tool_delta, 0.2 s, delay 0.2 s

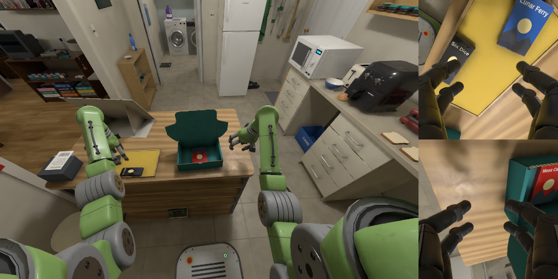R 149 566 462, -26 94 22, -96 -24 -10, 46, tips 19 -31 146, 18 31 147, -18 31 147, -18 -31 147. L -465 600 426, 1 100 0, -62 1 79, 76, tips 18 46 147, 18 -46 146, -18 -46 147, -18 46 146. Base. Head -6 48. Camera 1549, 0 75 67, 100 0 0

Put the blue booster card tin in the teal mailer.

R500500500500500500499i500500500m500499500r500500500 L558548508499500535499t500500500i500500500m500499500r500500500 B500500500 E499500
